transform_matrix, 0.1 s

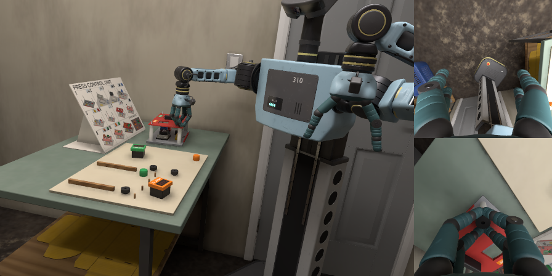R 190 -514 911, 0 -1 -100, 100 6 0, 0, tips 19 -6 131, 19 5 131, -19 7 131, -19 -4 131. L 301 300 1091, 0 0 -100, 48 -88 0, 112, tips 19 66 131, 19 -66 131, -19 -66 131, -19 66 131. Base. Camera 894 606 1237, -59 -76 -28, -80 59 9
right matrix: -0.064 0.998 -0.004 0.190 0.998 0.064 -0.006 -0.514 -0.006 -0.004 -1.000 0.911; gripper: 0.000; thumb: 0.019 -0.006 0.131; index: 0.019 0.005 0.131; middle: -0.019 0.007 0.131; ring: -0.019 -0.004 0.131
left matrix: 0.879 0.476 -0.001 0.301 0.476 -0.879 -0.003 0.300 -0.002 0.002 -1.000 1.091; gripper: 0.112; thumb: 0.019 0.066 0.131; index: 0.019 -0.066 0.131; middle: -0.019 -0.066 0.131; ring: -0.019 0.066 0.131
base: 0.000 0.000 0.000

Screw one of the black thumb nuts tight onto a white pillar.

right matrix: -0.365 0.931 -0.002 0.189 0.931 0.365 -0.007 -0.514 -0.006 -0.005 -1.000 0.912; thumb: 0.019 -0.008 0.130; index: 0.019 0.006 0.129; middle: -0.019 0.006 0.129; ring: -0.019 -0.005 0.129
left matrix: 0.879 0.476 -0.001 0.301 0.476 -0.879 -0.003 0.300 -0.002 0.002 -1.000 1.092
